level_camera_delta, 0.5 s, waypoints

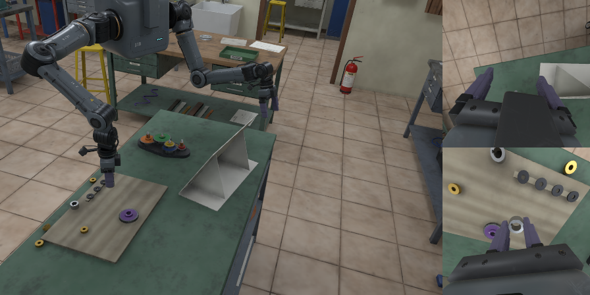R -362 911 1131, -1 100 -1, -21 0 98, 31. L 310 805 1621, 27 94 -21, -61 0 -79, 94. Base. Camera 1031, 4 54 84, 100 -8 0

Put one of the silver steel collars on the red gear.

R596496656500432500469 L501499501500500500500 B500500500
